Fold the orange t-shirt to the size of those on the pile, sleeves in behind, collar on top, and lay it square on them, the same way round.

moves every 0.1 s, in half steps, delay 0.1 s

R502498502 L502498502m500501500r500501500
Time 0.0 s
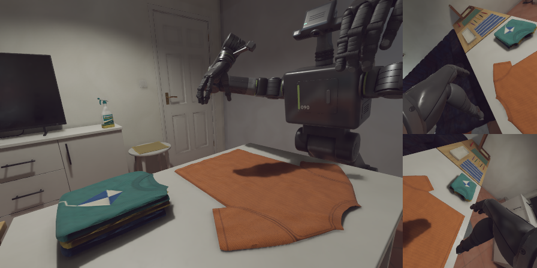C513 R517508422500600500420500441096t515488623i521606624m504606625r487607622l472604602e517488509 L573494338500600500580500559096t515512623i521394624m504394625r487393622l472396602e658483329

R496504500t500506501i500494501m500494500r500494500l500496502 L492504500t500494501i500506501m500506500r500506500l500504502
R486512499t500511501i500489501m500488500r500488500l500491504 L478514499t500489501i500511501m500512500r500512500l500509504
R476520497t500511501i500488501m500488500r500488500 L464526498500498500500t500488501i500512501m500512500r500512500
R472526496t500512500i500488500m500488500r500488500 L456534497t500487500i500512500m500512500r500512500l500504502
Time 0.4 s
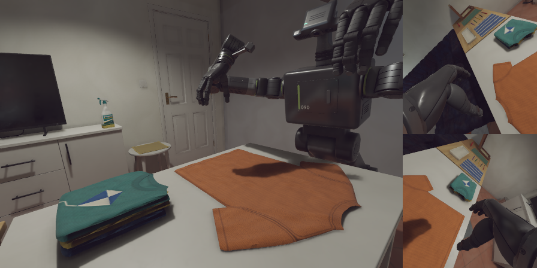C513 R515510422500600500420500441086t515496624i521597626m504598625r488598622l472598605e517489509 L570496338500600500580500559086t515504624i521403626m504403625r488402622l472402605e657483329

R468530496t500512500i500489500m500488500r500488500l501494503 L450538495t500488500i500511500m500512500r500512500l501506503
R466534496t500512500i500489500m500488500r500488500l501490503 L446542495500498500500t500488500i500511500m500512500r500512500l501510503
R462538496t500512500i500489500m500488500r500488500l501485502 L440546494t500488500i500511500m500512500r500512500l500515502
R460542494t500511500i500489500m500488500r500489500l500486501 L438552494498496500500t500489500i500511500m500511500r500511500l500514501
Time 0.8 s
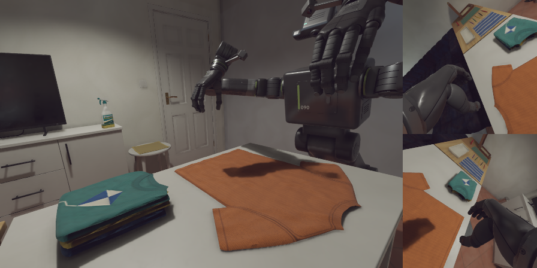C513 R509516421500600500420500440057t515510624i521582626m504583625r488583622l473588609e517493510 L560504336501600501579499561056t515489624i521417626m504418625r488417622l473412609e650486329

R457544492t500500499i500500499m500499500r500495500l500493500 L434556494498496502500t500496500i500502500m500501500r500505500l500507500
R457546492t501511498i500494499m500497499r500496500l500495500 L434558494500496502500t501483497i500509499m500504499r500504500l500505500
R457548492t500501500i500497500m500497500l500498500 L433562492500496502500t500499500i500503500m500503500e449518513
R460550494t500503500l500498500 L435564492t500493499i500506499m500504499
